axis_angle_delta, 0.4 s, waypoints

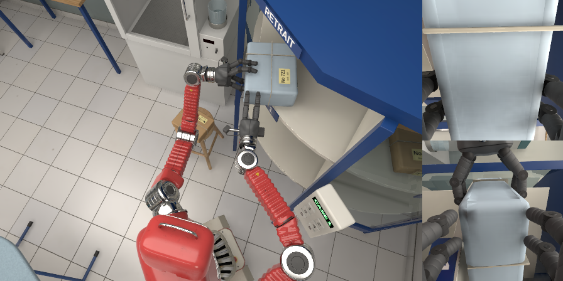R 477 386 1338, 53 85 0, 0 0 100, 75, tips 18 -46 146, 18 45 147, -18 46 147, -18 -46 146. L 540 487 1336, 85 -52 7, -5 5 100, 84, tips 19 48 146, 18 -52 146, -18 -51 146, -18 49 146. Camera 169 -59 2206, 12 39 -91, 91 -41 -6

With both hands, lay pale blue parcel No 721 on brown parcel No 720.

right position: 0.0 0.0 -0.6; rotation: -0.44 -0.89 -0.05 0.2; gripper: 7.6; thumb: 0.0 -0.1 0.0; index: 0.0 0.1 0.0; middle: 0.0 0.1 0.0; ring: 0.0 -0.1 0.0
left position: -0.2 -0.2 -0.5; rotation: 0.22 -0.95 0.22 1.4; gripper: 6.9; thumb: 0.0 -2.5 -0.3; index: 0.0 4.7 -0.8; middle: 0.0 4.5 -0.9; ring: 0.0 -4.2 -0.9
